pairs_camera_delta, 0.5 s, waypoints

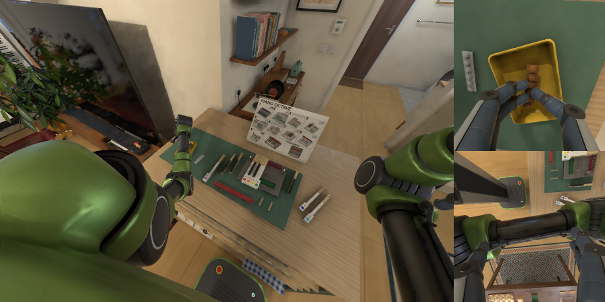R 297 128 175, 0 67 74, 50 -64 58, 126, tips 0 -75 146, 12 74 147, -12 74 147. L -273 -26 996, 6 68 73, -84 -37 41, 2, tips 0 11 144, 12 -9 147, -12 -7 145. Base. Head 30 48. Camera 1663, 0 -67 -75

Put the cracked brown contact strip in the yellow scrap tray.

R: position x=+0 y=+0 z=+0 | L: position x=+0 y=+9 z=+10 rotation rx=+0.1 ry=+0.0 rz=+0.0 grip=-2 thumb thumb_x=+0 thumb_y=-9 thumb_z=-4 index index_x=+0 index_y=+10 index_z=-5 middle middle_x=+0 middle_y=+4 middle_z=-2 | base forward=+0 left=+0 turn_left=+0.0
